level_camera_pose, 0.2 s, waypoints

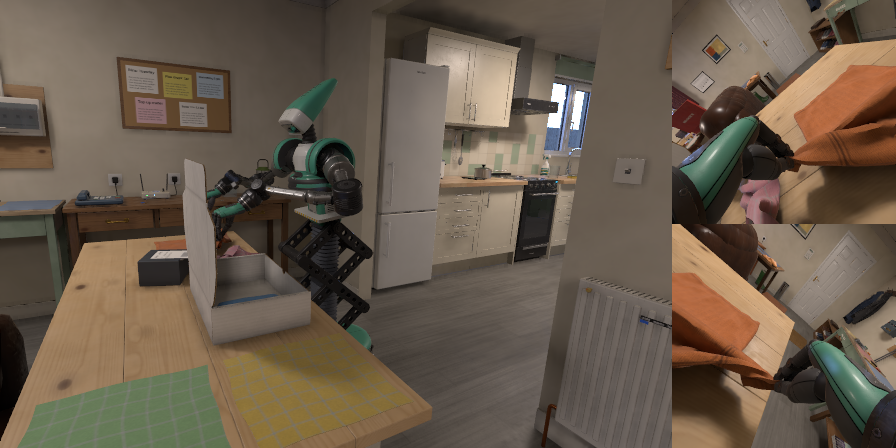R -576 327 1595, -19 97 -13, -82 -23 -52, 0, tips 15 42 125, 23 53 127, 5 51 125, -13 47 122, -28 49 109. L -401 327 1265, -22 97 -9, 89 24 38, 0, tips 16 -41 125, 22 -53 126, 7 -51 127, -13 -47 122, -28 -49 110. Base. Camera 1205, 1 21 98, 100 -3 0
R356582649481597487418477448000t500500500i500500500m500500500r500500500l500500500 L400582566478597491589524538000t500500500i500500500m500500500r500500500l500500500 B500500500

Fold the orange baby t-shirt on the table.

R363583652483598489417480448000t505539478i496476489m500490495 L407583570481598492590521539000t504460478i497524489m498514492
